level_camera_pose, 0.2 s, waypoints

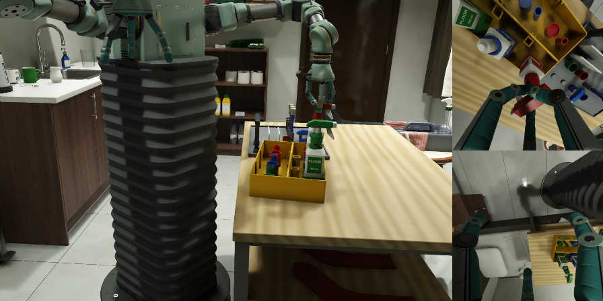R -212 87 963, 0 100 0, 66 0 76, 142, tips 0 -82 147, 71 41 147, -71 41 147. L 325 289 1375, 1 100 1, -85 0 52, 19, tips 0 4 145, 4 -6 146, -39 -15 146. Base. Camera 525, 0 31 95, 100 -1 0
R447522491500600500566500576142t500500500i500500500m500500500 L581572594501600501415500552019t500500500i500500500m500500500 B500500500

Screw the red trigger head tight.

L582573594500600500415500553020t500515500i512497500m517505500
